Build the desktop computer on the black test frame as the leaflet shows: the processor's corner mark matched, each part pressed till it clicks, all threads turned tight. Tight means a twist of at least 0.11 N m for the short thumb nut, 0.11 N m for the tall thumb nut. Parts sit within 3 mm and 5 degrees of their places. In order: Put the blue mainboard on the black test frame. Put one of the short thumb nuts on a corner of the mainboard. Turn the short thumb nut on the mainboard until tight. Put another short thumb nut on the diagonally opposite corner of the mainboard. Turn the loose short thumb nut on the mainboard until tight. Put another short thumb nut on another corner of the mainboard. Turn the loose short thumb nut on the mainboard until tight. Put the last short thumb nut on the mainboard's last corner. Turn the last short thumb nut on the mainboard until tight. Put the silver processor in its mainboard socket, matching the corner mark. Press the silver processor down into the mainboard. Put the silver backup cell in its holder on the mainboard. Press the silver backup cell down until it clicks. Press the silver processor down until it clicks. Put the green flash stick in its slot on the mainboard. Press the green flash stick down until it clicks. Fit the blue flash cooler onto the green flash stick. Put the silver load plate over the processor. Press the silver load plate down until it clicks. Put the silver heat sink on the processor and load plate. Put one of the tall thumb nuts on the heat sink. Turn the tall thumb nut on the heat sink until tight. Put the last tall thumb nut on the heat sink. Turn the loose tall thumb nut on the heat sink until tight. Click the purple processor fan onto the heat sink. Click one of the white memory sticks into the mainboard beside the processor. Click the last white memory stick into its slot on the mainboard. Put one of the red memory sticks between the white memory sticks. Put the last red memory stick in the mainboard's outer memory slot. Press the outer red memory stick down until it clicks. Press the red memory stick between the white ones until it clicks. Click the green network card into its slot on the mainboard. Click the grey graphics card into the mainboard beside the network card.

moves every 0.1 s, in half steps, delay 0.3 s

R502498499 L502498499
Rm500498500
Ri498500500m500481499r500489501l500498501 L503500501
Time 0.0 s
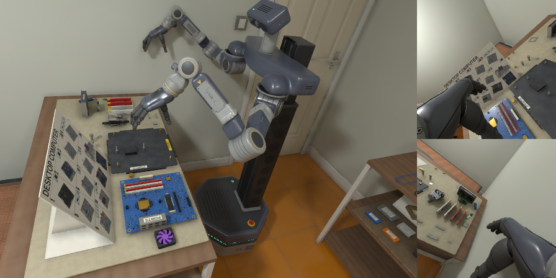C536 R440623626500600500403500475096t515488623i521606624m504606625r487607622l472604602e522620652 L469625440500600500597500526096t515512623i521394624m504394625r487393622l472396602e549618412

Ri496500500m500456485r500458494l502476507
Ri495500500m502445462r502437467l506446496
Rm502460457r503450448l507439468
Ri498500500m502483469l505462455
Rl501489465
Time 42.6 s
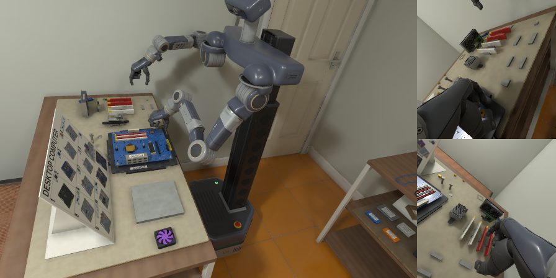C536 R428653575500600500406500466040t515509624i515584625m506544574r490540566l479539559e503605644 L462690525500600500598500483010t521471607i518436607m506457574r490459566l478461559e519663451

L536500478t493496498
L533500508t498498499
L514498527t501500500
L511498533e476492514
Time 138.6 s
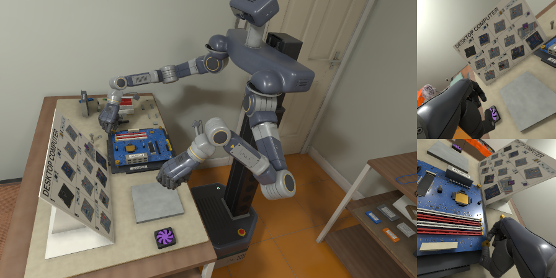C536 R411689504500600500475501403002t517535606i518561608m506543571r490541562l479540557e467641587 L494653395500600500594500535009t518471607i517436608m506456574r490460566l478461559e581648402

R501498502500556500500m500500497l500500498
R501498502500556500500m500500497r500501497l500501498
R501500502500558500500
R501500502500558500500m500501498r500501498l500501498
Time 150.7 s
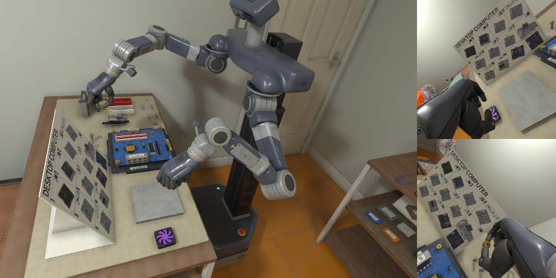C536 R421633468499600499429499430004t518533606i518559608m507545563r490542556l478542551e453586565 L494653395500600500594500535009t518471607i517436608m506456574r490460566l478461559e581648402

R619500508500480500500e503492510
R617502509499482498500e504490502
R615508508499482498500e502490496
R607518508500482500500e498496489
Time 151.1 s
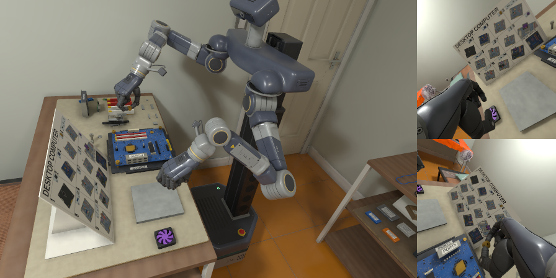C536 R447633469498600499441498420004t518533606i518559608m507545563r490542556l478542551e454582570 L494653395500600500594500535009t518471607i517436608m506456574r490460566l478461559e581648402

R596534508499484498500e496506481
R584550508499486498500e493516476
R567562506500488500500e491524473
R548572506500492500500e490534471
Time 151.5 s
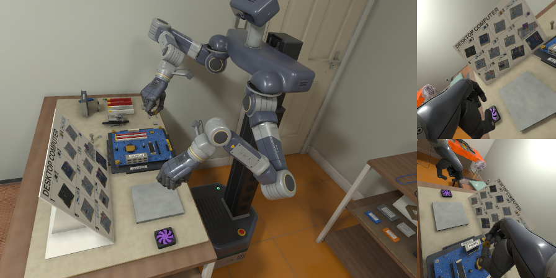C536 R471637470498600498451498413004t518533606i518559608m507545563r490542556l478542551e454581568 L494653395500600500594500535009t518471607i517436608m506456574r490460566l478461559e581648402

R533576504499494498500e491544473
R520576502e491548477
R509574504e492548484
R505572504e494550490
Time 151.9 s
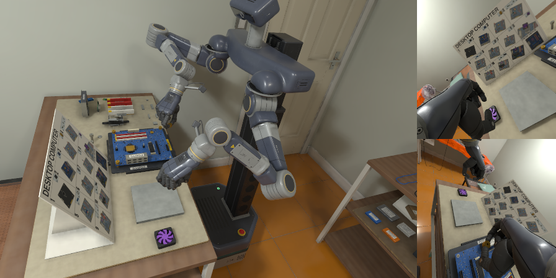C536 R482653471499600498458498409004t518533606i518559608m507545563r490542556l478542551e452588562 L494653395500600500594500535009t518471607i517436608m506456574r490460566l478461559e581648402

R502572503e497552488
R501572502e497554490
R501570502e500552493
R499566503
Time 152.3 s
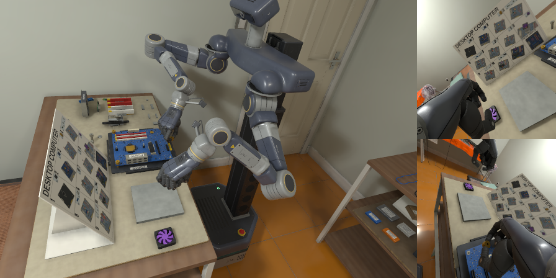C536 R483669471499600498458498409004t518533606i518559608m507545563r490542556l478542551e450599559 L494653395500600500594500535009t518471607i517436608m506456574r490460566l478461559e581648402

R499550503
R502532503t499504498i502492496r500501500
R502516503
hold
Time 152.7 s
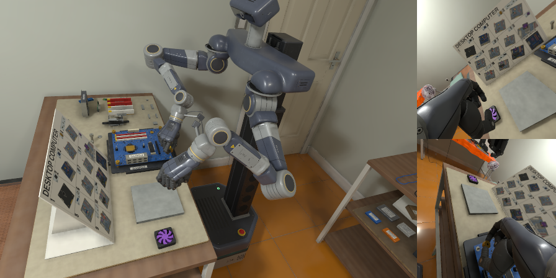C536 R483683471499600498458498409004t518533606i518559608m507545563r490542556l478542551e450610558 L494653395500600500594500535009t518471607i517436608m506456574r490460566l478461559e581648402

hold
hold
hold
hold
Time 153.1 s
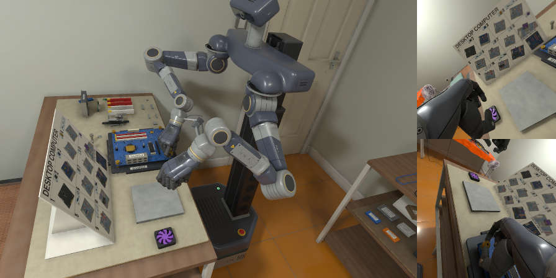C536 R483686471499600498458498409004t518533606i519559609m507545563r490543556l478542551e451612558 L494653395500600500594500535009t518471607i517436608m506456574r490460566l478461559e581648402

hold
R499500503
R498502501
R498506501499500503500
R501508502
R501510502
R501510502
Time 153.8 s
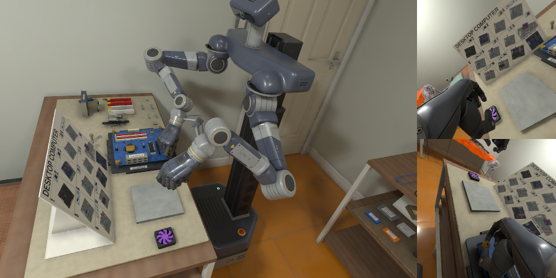C536 R483686471498600497458497409004t518533606i519559609m507545563r490543556l478542551e451612558 L494653395500600500594500535009t518471607i517436608m506456574r490460566l478461559e581648402

R499506503
R499502503
hold
hold
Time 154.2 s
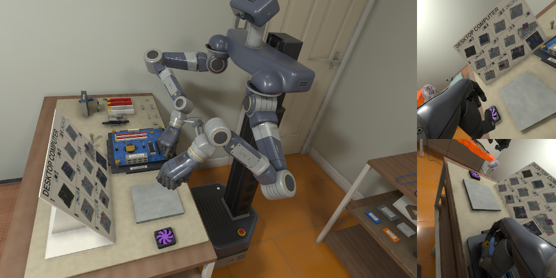C536 R483688471498600497458497409004t518532607i519559608m507545563r490543556l478542551e451614558 L494653395500600500594500535009t518471607i517436608m506456574r490460566l478461559e581648402

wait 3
Rt500502499i500496498
Rt500501500i500499500
Rt500498500i500502500
Rt500497500i500503500
Rt500496501i500504500
Rt500497500
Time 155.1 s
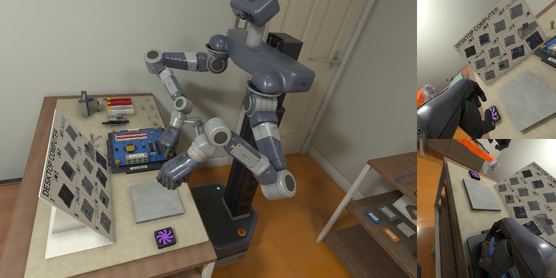C536 R483688471498600497458497409005t518532607i519559609m507545563r490543556l478542551e451614558 L494653395500600500594500535009t518471607i517436608m506456574r490460566l478461559e581648402

Rt500499500i500503500m500499502r500499502l500499501
Rt500501499i499502499m500499506r500497503l500498503
R511502498502500499500i499501499r500498506l501498506
R522506494505500497500m500500506r500500504l501499505e501502474
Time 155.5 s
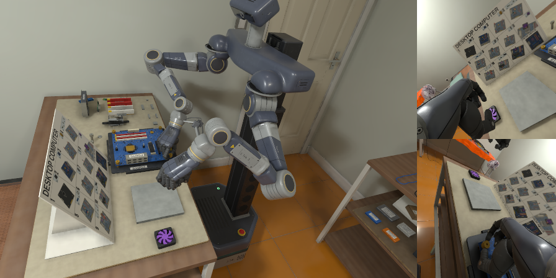C536 R483689471498600497458497409011t518528607i519563609m507545563r490543556l478542551e451614558 L494653395500600500594500535009t518471607i517436608m506456574r490460566l478461559e581648402

R526506501t500501500m500500506r500500503e499500479
R520502518502500499500r500500502l500500502
R506500525r500500502
R483498515r500500502l500500502
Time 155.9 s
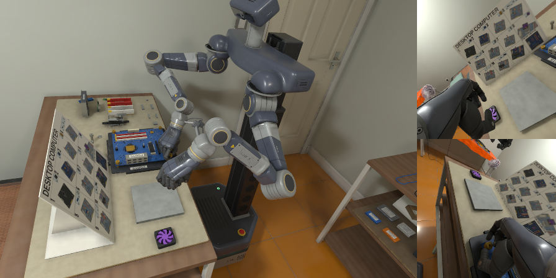C536 R485689470499600500458499409010t518529606i518565608m507544570r490541562l479539556e451615554 L494653395500600500594500535009t518471607i517436608m506456574r490460566l478461559e581648402

R472498512r500500502
R467500522i499498500
R468502512i499496499r500500501l501500501
R472500477i500494499e498486485
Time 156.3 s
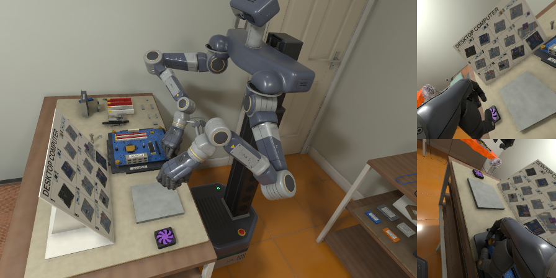C536 R486689473500600500459500409010t518530607i518566608m507544574r490541564l478539558e451614558 L494653395500600500593500535009t518471607i517436608m506456574r490460566l478461559e581648402

R488498461i500498499e500490461
R513498476m500500501
R528498488i500501500
R534498482
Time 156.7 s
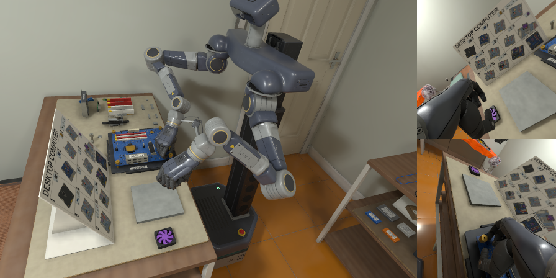C536 R479690471500600500458500409009t518530607i518563608m507544574r490541566l479539559e451611557 L494653396500600500594500535009t518471607i517436608m506456574r490460566l478461559e581648402

R538498493
R544498523t510501499
R528498532t511502498
R492500521t503501499e497490523
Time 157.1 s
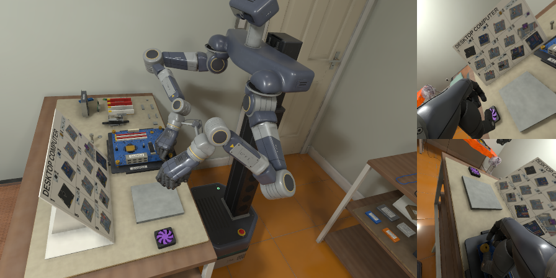C536 R482690469499600501457500410010t509529607i518564608m507544574r490541566l479539559e451613554 L493653396500600500594500535009t518471607i517436608m506456574r490460566l478461559e581648402

R474500515500500500500t499500500e496478521
R468500524t498500500e498482532
R466502513t498500500i500497499e499488522
R473500479i500495498e499490487
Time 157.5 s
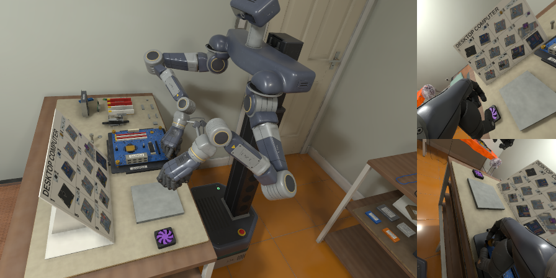C536 R486689472500600500459500409009t520530606i518565608m507544574r490541566l479539559e451613557 L494653395500600500593500536009t518471607i517436608m506456574r490460566l478461559e581648402

R488498461i500498499
R513498476
R528500488
R534498482
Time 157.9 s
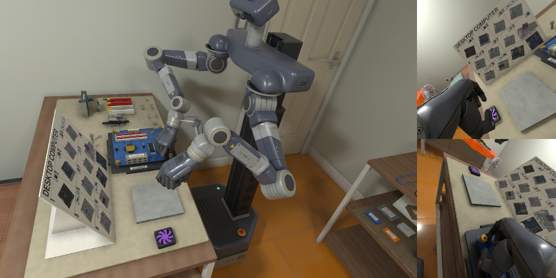C536 R479690471500600500458500409009t518530606i518564607m507544574r490541566l479539559e451611557 L494653396500600500594500535009t518471607i517436608m506456574r490460566l478461559e581648402

R538498493t506501500
R544498523t510501500e500508504
R528498532t511502499
R492500521t503501499
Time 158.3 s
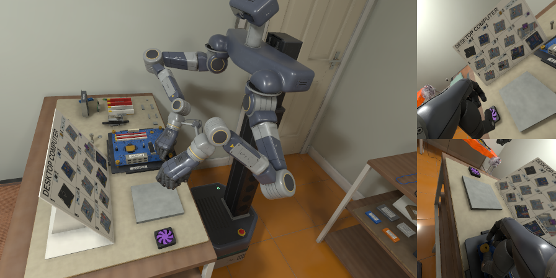C536 R482690469499600500457500410010t509529607i518564607m507544574r490541566l479539559e451613554 L493653396500600500594500535009t518471607i517436608m506456574r490460566l478461559e581648402

R473500516t499500500
R468500524
R466502513t498500500i500498500
R473500479
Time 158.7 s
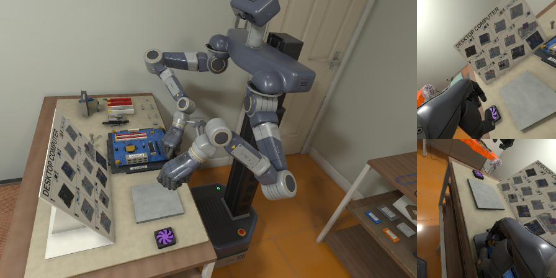C536 R486689472500600500459500409009t520530606i518565607m507544574r490541566l479539559e451613557 L494653395500600500593500536009t518471607i517436608m506456574r490460566l478461559e581648402

R489498462e499490463
R514498477e500498469
R528498488
R534498482
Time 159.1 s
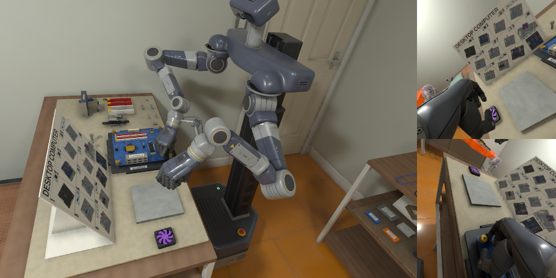C536 R479690471500600500458500409009t518530606i518564608m507544574r490541566l479539559e450610557 L494653396500600500594500535009t518471607i517436608m506456574r490460566l478461559e581648402

R538498493t506501500
R541498522
R524500532t509503499
R490500522t502501500e497490525
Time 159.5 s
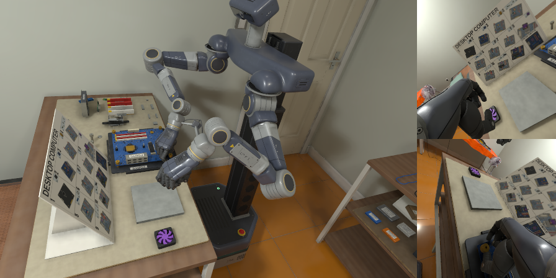C536 R482690469499600500457500409011t510528607i518564608m507544574r490541566l479539559e451613553 L493653396500600500594500535009t518471607i517436608m506456574r490460566l478461559e581648402

R473500516t499500500e497482523
R468500524e497480530
R469500511i500497499
R475500478i500495498
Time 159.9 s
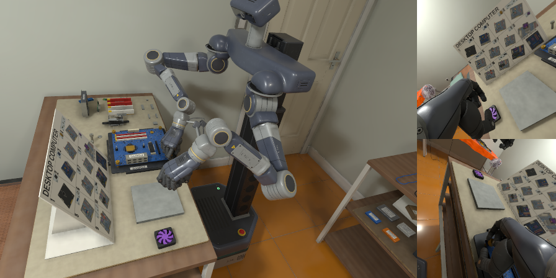C536 R486690472500600499459500409010t520530607i518566608m507544574r490541566l479539559e451612557 L494653395500600500593500536009t518471607i517436608m506456574r490460566l478461559e581648402

R489498462i500498499
R513498476
R528500488
R532498483i500501500
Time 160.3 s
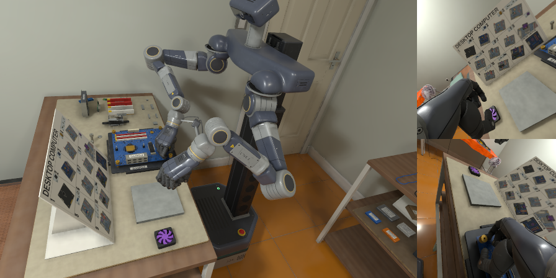C536 R479690471500600500458500409009t518530607i518564608m507544574r490541566l479539559e450610556 L494653396500600500594500535009t518471607i517436608m506456574r490460566l478461559e581648402

R536498494e503506477
R541498522t509503498
R523500531t508504497
R490500522t502501499
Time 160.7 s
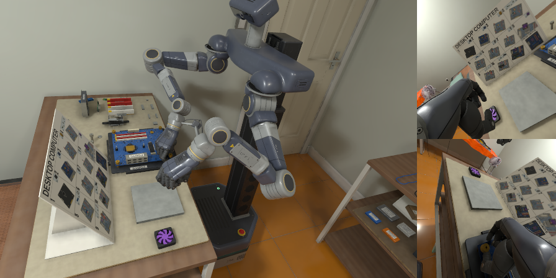C536 R482690469500600500458500409011t510527608i518564607m507544574r490541566l479539559e451612553 L493653396500600500594500535009t518471607i517436608m506456574r490460566l478461559e581648402

R473500516t499500500
R468500524t498499501i500499500
R469500511
R475498478i500495499e499484482
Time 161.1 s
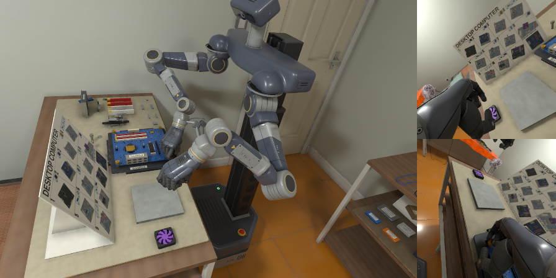C536 R486690472500600500459500409009t519531606i518566608m507544574r490541566l479539559e451612557 L494653395500600500593500536009t518471607i517436608m506456574r490460566l478461559e581648402

R489498462i500498500
R513498476
R528500488i500501500
R534498482
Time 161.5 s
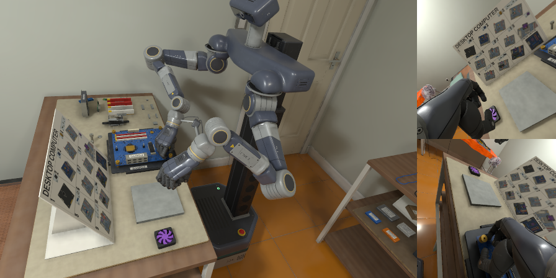C536 R479690471500600500458500409009t518530606i518564608m507544574r490541566l479539559e450610556 L494653396500600500594500535009t518471607i517436608m506456574r490460566l478461559e581648402

R538498493t506501500
R544498523t510502499e500508504
R527498530t510502498
R492500521t502501499
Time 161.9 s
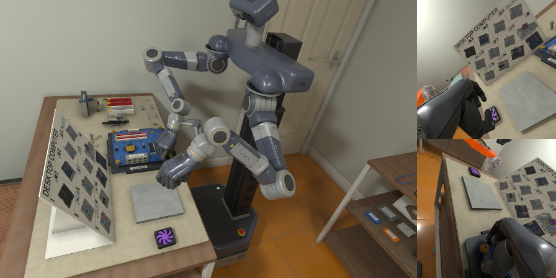C536 R482690469499600500457500409011t509528607i518564608m507544575r490541566l479539559e451612553 L493653396500600500594500535009t518471607i517436608m506456574r490460566l478461559e581648402

R473500516t499500500
R468500524t498500501i500499500
R468502512
R475500478i500495499
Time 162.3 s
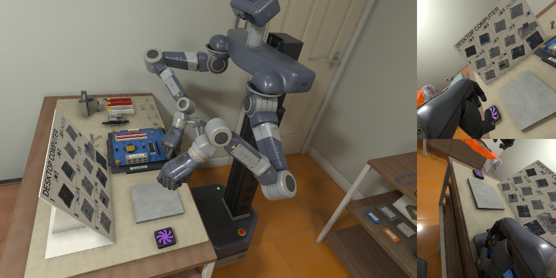C536 R486690472500600500459500409009t520530606i518565608m507544575r490541566l479539559e451611557 L494653395500600500593500536009t518471607i517436608m506456574r490460566l478461559e581648402

R489498462t499500500e500492465
R513498476i500500499
R524498497i500501500
R525498511
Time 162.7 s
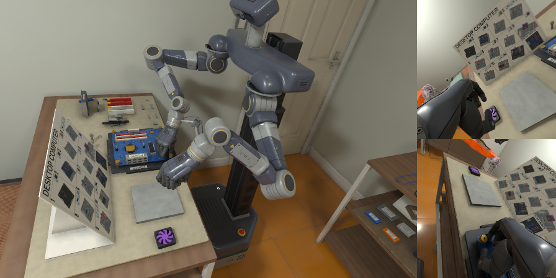C536 R479690471500600500458500409009t518530607i518564608m507544574r490541566l479539559e450609556 L494653396500600500594500535009t518471607i517436608m506456574r490460566l478461559e581648402

R521498511t505501499
R511500507
hold
Rt499500500
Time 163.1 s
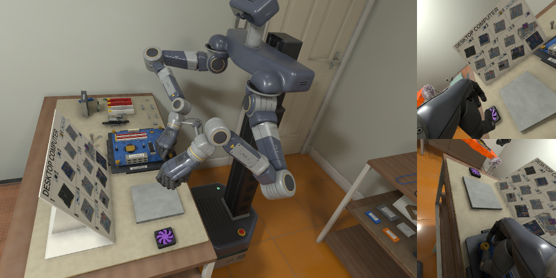C536 R483690471500600500458500409009t516530607i518564608m507544575r490541566l479539559e451611555 L494653395500600500594500535009t518471607i517436608m506456574r490460566l478461559e581648402

R499498503t499500500
hold
hold
hold
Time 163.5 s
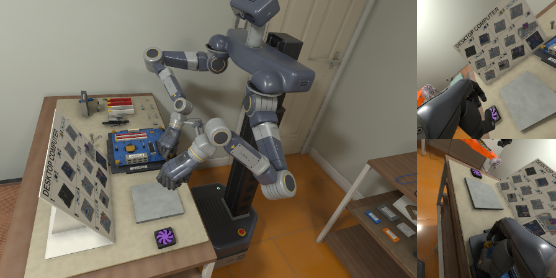C536 R484690471500600500458500409009t518530606i518564608m507544575r490541566l479539559e451611555 L494653395500600500593500535009t518471607i517436608m506456574r490460566l478461559e581648402

R512500497
R523500496
R524500509
R514500524
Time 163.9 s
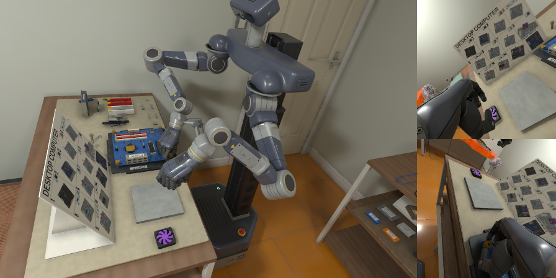C536 R484690470500600500458500409009t518530606i518564608m507544575r490541566l479539559e451612554 L494653395500600500594500535009t518471607i517436608m506456574r490460566l478461559e581648402

R494500520e497490518
R477498512
R467500515
R464500522
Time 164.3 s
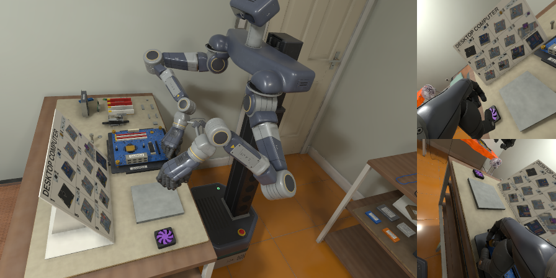C536 R487690473500600500458500409009t518530606i518565608m507544575r490541566l479539559e451613555 L494653395500600500594500535009t518471607i517436608m506456574r490460566l478461559e581648402

R468500498i500495498
R478500464i500495498
R500498465i500499500e501494462
R523498484e501500474
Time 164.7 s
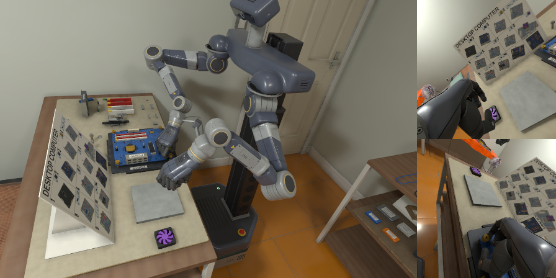C536 R480690474500600500458500409009t518530606i518565608m507544574r490541566l479539559e450610559 L494653395500600500594500535009t518471607i517436608m506456574r490460566l478461559e581648402

R532498488
R536498486
R539498507t508501500
R538498528t510502499
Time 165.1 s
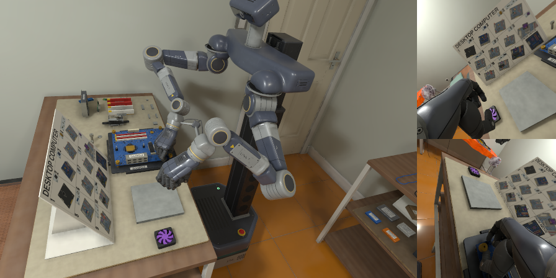C536 R481690469499600501458500409010t511529607i518564608m507544574r490541566l479539559e451610553 L493653395500600500594500535009t518471607i517436608m506456574r490460566l478461559e581648402

R506500529
R480500517t500501500
R469500519t498500500
R465500523e498478527
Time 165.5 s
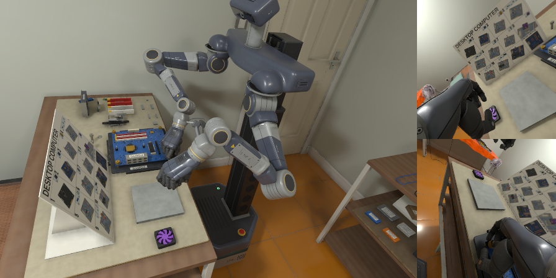C536 R487690472500600500458500409009t520530606i518564608m507544575r490541566l479539559e451612555 L494653395500600500593500536009t518471607i517436608m506456574r490460566l478461559e581648402

R468502498
R479500466i500497499
R501498467
R523498484
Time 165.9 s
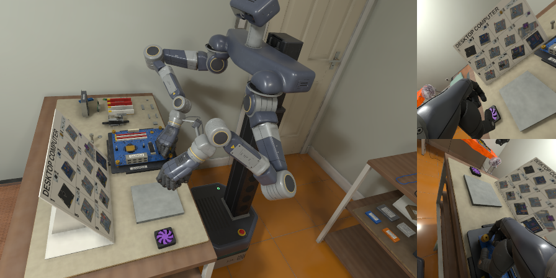C536 R480690474500600500458500409009t518530606i518565608m507544574r490541566l479539559e450609559 L494653395500600500594500535009t518471607i517436608m506456574r490460566l478461559e581648402

R531498486
R535498484
R539498507t507502499e502506487
R536498529t509504498
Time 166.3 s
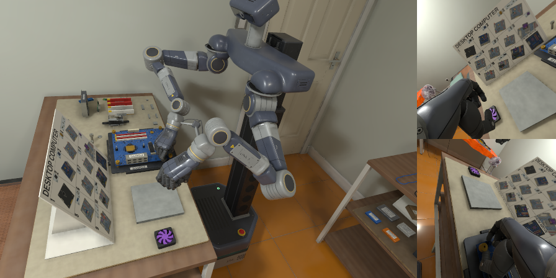C536 R481690469499600501458500409011t512528607i518564608m507544574r490541566l479539559e451610553 L493653395500600500594500535009t518471607i517436608m506456574r490460566l478461559e581648402

R504500530
R478498518t500501500
R470500520t498499501
R467502522i500499500
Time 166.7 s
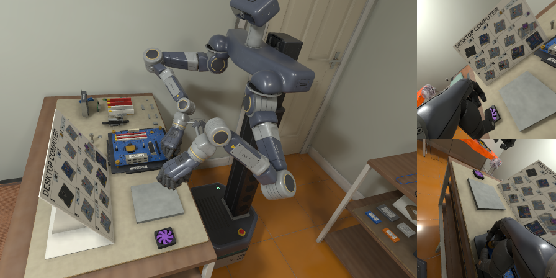C536 R487690472500600500458500409008t519530606i518564608m507544574r490541566l479539559e451611555 L494653395500600500593500536009t518471607i517436608m506456574r490460566l478461559e581648402

R472500496t499499500i501496499
R479498466e500490472
R501498467e502496464
R523498484
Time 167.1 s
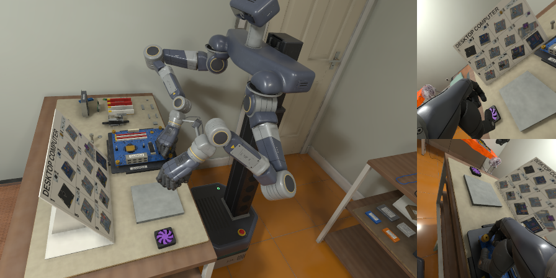C536 R480690474500600500458500409010t517530607i518565608m507544574r490541566l479539559e450609558 L494653395500600500594500535009t518471607i517436608m506456574r490460566l478461559e581648402

R532498488t501501500
R536498486
R539498507t507502499
R534498529t509504498e499508514
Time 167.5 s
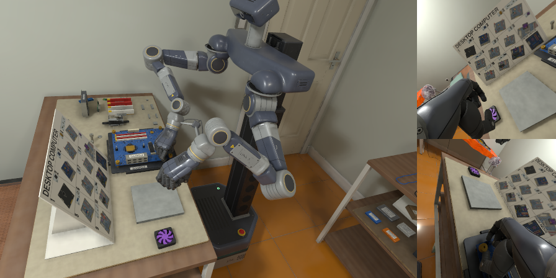C536 R481690469499600501457500409011t512528607i518564608m507544575r490541566l479539559e451609553 L493653395500600500594500535009t518471607i517436608m506456574r490460566l478461559e581648402

R502502531t503502499
R478500518t499500500
R469500519i499500500
R467500522
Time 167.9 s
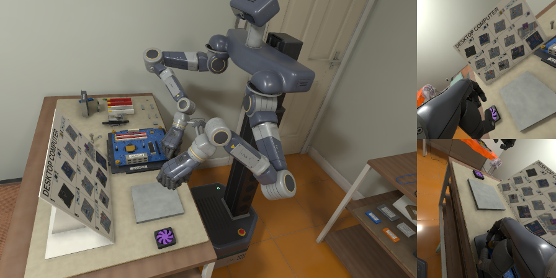C536 R487690472500600500458500409008t519530606i518564608m507544575r490541566l479539559e451611554 L494653395500600500593500536009t518471607i517436608m506456574r490460566l478461559e581648402

R471502499
R479500466e500488469
R500498465
R523498484
